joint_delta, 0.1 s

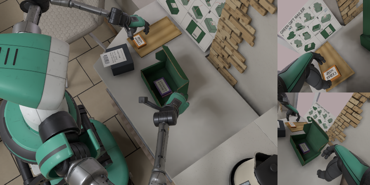R joints 145 67 -140 128 77 -35 42, 475 -159 918, 1 15 -99, 89 44 7, 45, tips 15 17 124, 24 77 125, 6 77 125, -10 40 66, -22 39 60. L joints 94 67 -102 105 51 -49 57, 566 293 799, 0 1 -100, -100 -4 0, 61, tips 15 -9 125, 24 -85 125, 7 -85 126, -10 -40 66, -21 -39 59. Torso joints 198. Base. Camera 186 -527 2041, 16 39 -90, 88 -48 -5

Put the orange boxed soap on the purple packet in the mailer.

R500500500500500500500501t500500500i500500500m500500500r500500500l500500500 L449482492463452546529500t500500500i500500500m500500500r500500500l500499499 B500500500
